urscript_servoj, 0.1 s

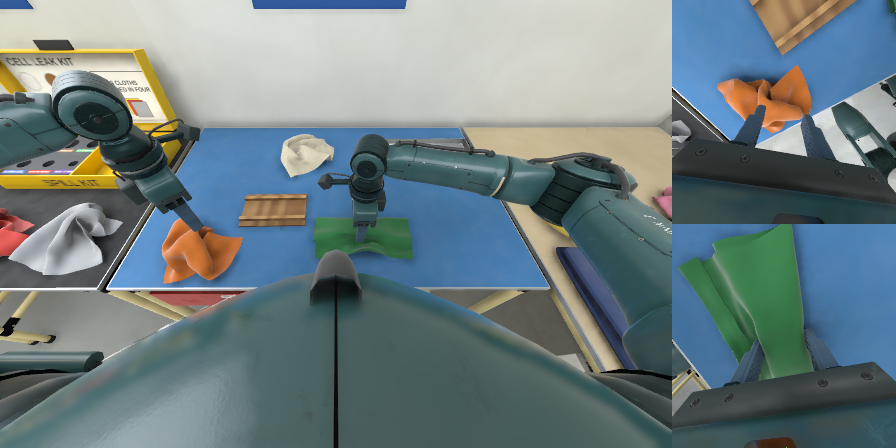R joints 71 25 -87 99 73 -88 -16, 425 -59 815, 0 1 -100, 100 -1 0, 56. L joints 88 70 -86 124 91 -92 8, 368 286 932, 0 0 -100, -71 -70 0, 51. Torso joints 357. Base. Head 0 54. Camera 102 0 1275, 58 0 -81, 0 -100 0
servoj([1.2432, 0.4397, -1.5151, 1.7318, 1.2710, -1.5299, -0.2731]) # right
rq_move(125) # right
servoj([1.5276, 1.2264, -1.4937, 2.1557, 1.5807, -1.6094, 0.1388]) # left
rq_move(138) # left
set_torso([0.357])
set_base([0.000, 0.000, 0.0000])
set_head([0.0000, 0.9485])

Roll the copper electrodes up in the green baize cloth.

servoj([1.2466, 0.4405, -1.5123, 1.7350, 1.2744, -1.5337, -0.2718]) # right
rq_move(148) # right
